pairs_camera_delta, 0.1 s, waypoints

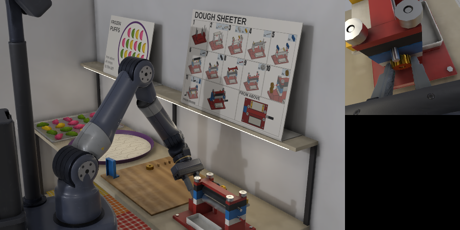R 93 281 1701, 40 85 -34, -82 17 -54, 30. Base. Camera 1669, 0 -95 -31

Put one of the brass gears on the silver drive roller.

position x=+1 y=+1 z=-2 rotation rx=+0.5 ry=+0.1 rz=-0.1 grip=+8 | base forward=+1 left=+1 turn_left=+0.0
